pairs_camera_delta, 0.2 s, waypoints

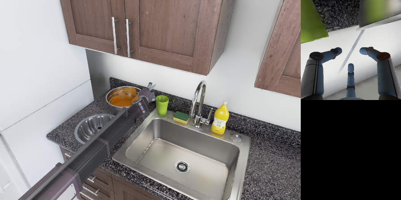R -8 -65 1281, 20 -41 89, -68 -71 -18, 52, tips 0 -34 147, 29 17 147, -29 17 147. Camera 1759, 1 -83 -56

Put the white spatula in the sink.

position x=+3 y=-5 z=+7 rotation rx=+0.1 ry=-0.2 rz=-0.2 grip=+1 thumb thumb_x=+0 thumb_y=+0 thumb_z=+0 index index_x=+0 index_y=+0 index_z=+0 middle middle_x=+0 middle_y=+0 middle_z=+0
